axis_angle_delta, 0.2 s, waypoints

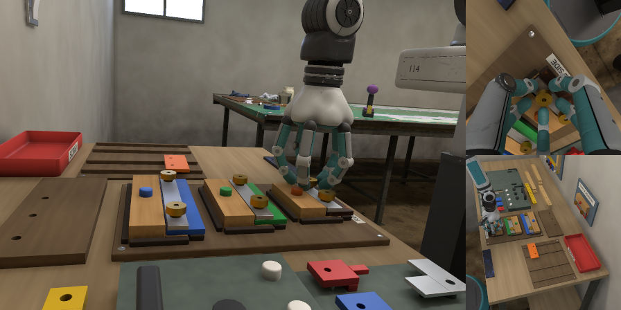R 411 48 39, 0 0 -100, 5 100 0, 38, tips 0 -27 146, 25 -8 147, 16 22 146, -16 22 147, -25 -8 146. Base. Camera 672 542 195, -24 -94 -23, -97 23 8

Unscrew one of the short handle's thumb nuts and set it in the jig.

position: 0.0 0.0 -0.1; rotation: 0.00 0.00 -1.00 26.5; gripper: 3.8; thumb: 0.0 0.0 0.0; index: 0.0 0.0 -0.1; middle: 0.0 0.0 0.0; ring: 0.0 0.0 0.0; little: 0.0 0.0 -0.1
base: 0.0 0.0 0.0
